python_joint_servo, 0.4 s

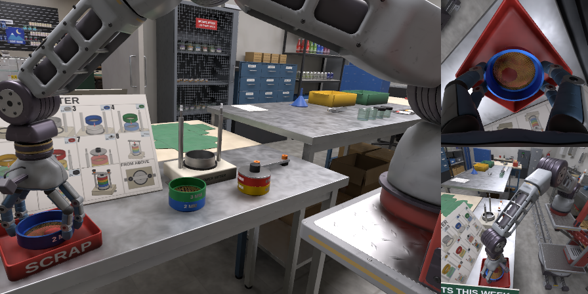R joints -48 63 68 0 48 -6, 717 523 43, 0 0 -100, 59 81 0, 86, tips 19 -52 147, 18 50 147, -18 50 147, -18 -53 147. Torso joints 482. Base. Camera 115 540 382, 77 -57 -29, -58 -81 6
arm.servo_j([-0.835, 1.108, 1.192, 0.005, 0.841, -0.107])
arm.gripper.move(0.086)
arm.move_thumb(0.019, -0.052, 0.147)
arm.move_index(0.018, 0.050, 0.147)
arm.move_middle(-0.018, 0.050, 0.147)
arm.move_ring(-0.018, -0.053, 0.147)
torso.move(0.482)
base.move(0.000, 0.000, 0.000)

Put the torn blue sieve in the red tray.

arm.servo_j([-0.835, 1.129, 1.188, 0.005, 0.822, -0.107])
arm.gripper.move(0.072)
arm.move_thumb(0.019, -0.040, 0.148)
arm.move_index(0.018, 0.028, 0.146)
arm.move_middle(-0.018, 0.028, 0.146)
arm.move_ring(-0.018, -0.027, 0.145)
